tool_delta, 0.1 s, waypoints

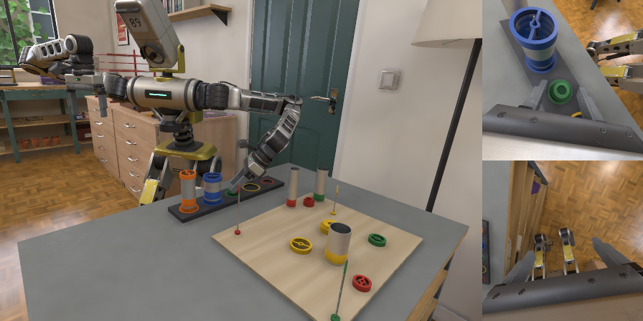R -507 163 923, 0 100 0, -95 0 30, 110. L -9 382 852, -64 77 0, -1 0 100, 58. Base. Camera 427, 1 32 95, 100 -4 0

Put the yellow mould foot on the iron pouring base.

R500500500 L517500481501500500500 B500500500
